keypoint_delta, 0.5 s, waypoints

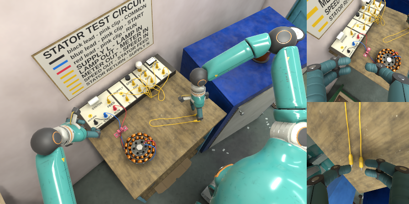R 176 908 414, 9 97 -21, -12 22 97, 28, tips 0 -23 129, 12 22 130, -12 22 131. L -263 726 280, 14 86 50, 94 4 -34, 29, tips 0 24 130, 12 -23 131, -12 -22 131. Base. Camera 942, -3 88 46, 100 3 0

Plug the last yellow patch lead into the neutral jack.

R501527502499503513503497488t500503499i500495499m500494499 L500500500504500499496500502t500500500i500500500m500500500 B500500500
